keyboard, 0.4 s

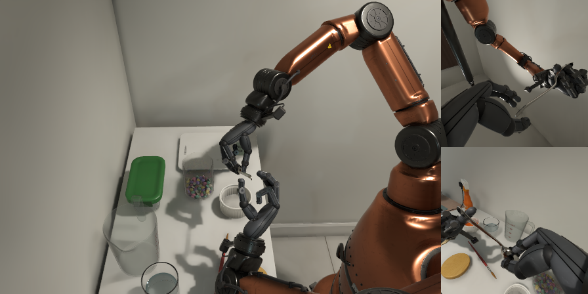R 38 644 623, 11 80 -59, -99 2 -16, 0, tips 14 26 104, 20 38 104, 6 39 105, -8 36 47. L 65 588 539, -35 -69 64, -93 14 -35, 30, tips 13 -18 104, 20 -60 105, 5 -61 105, -8 -34 55. Camera 851, 0 68 74, 100 0 0

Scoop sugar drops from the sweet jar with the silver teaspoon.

R> index 0 1 0 L> a1 w1
